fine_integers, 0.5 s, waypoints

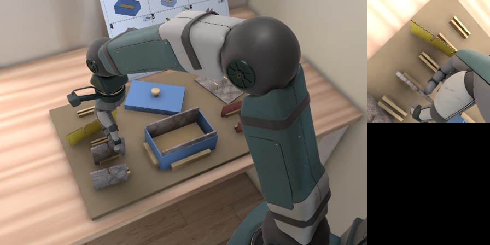R 496 -31 67, -52 31 -80, 69 -41 -60, 10, tips 18 21 124, 19 50 107, 6 43 68. Base. Camera 117 355 777, 30 -57 -76, -85 -52 6
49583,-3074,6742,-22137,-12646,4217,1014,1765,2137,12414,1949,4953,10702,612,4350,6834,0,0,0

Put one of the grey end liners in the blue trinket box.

49584,-3074,6745,-22139,-12646,4217,0,1763,3461,12308,1949,4938,10703,599,4358,6889,-8,0,1
